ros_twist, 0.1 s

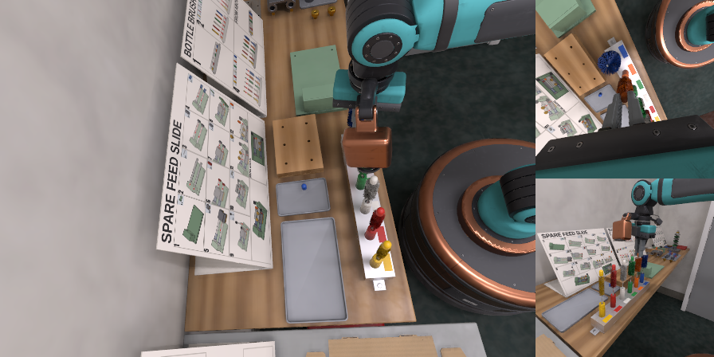R 515 -174 205, 1 0 -100, -87 50 -1, 12. Camera 709 144 731, 3 -46 -89, -94 29 -18

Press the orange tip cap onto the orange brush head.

twist: {linear: {x: -0.004, y: 0.002, z: -0.021}, angular: {x: 0.00, y: 0.00, z: 0.00}}
gripper: {position: 0.000}
